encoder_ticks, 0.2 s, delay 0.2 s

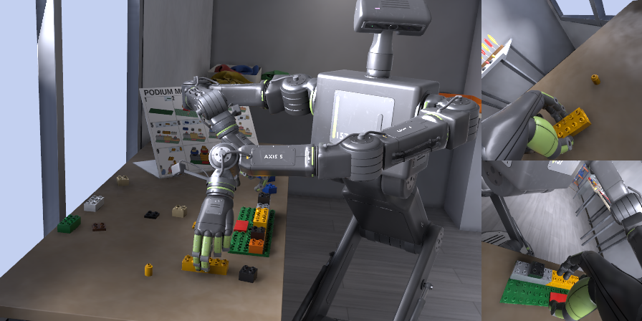R joints 61 76 -61 129 114 -71 -52, 292 -208 845, -1 1 -100, -16 99 1, 44, tips 14 17 124, 23 76 125, 6 77 125, -10 41 63, -22 40 55. L joints 78 -17 -90 45 42 -85 94, 580 -115 761, 0 -1 -100, -89 -46 1, 29, tips 15 -23 125, 23 -68 125, 6 -67 126, -10 -40 66, -22 -39 59. Torso joints 295. Base. Camera 1439 547 1293, -79 -54 -27, -58 81 6
2742,2915,1358,3519,3350,1243,1459,44,14,17,124,23,76,125,6,77,125,-10,41,63,-22,40,55,2934,1849,1024,2561,2531,1077,3116,29,15,-23,125,23,-68,125,6,-67,126,-10,-40,66,-22,-39,59,295,0,0,2048

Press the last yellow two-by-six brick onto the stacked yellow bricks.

2757,3033,1399,3493,3323,1321,1653,45,14,17,124,23,76,125,6,77,125,-10,41,66,-21,39,60,2944,1862,1030,2594,2534,1066,3109,12,17,-43,119,23,-61,124,6,-58,122,-10,-40,63,-21,-40,57,295,0,0,2048
